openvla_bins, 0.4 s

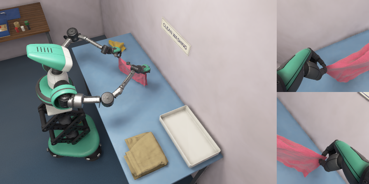R 56 -167 1846, 12 49 87, 64 -71 31, 0, tips 16 41 123, 16 56 124, 7 45 63, -10 43 56, -22 42 51. L -179 -332 1973, 13 48 87, -63 71 -30, 0, tips 15 -40 123, 17 -53 124, 7 -45 63, -10 -43 56, -22 -42 51. Base. Camera 2320, 2 -63 -77

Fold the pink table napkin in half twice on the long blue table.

155 114 139 133 122 114 0 128 128 128 128 128 128 128 128 128 128 128 128 128 128 128 142 126 129 133 121 113 0 128 128 128 128 129 128 128 128 128 128 128 128 128 128 128 128 128 128
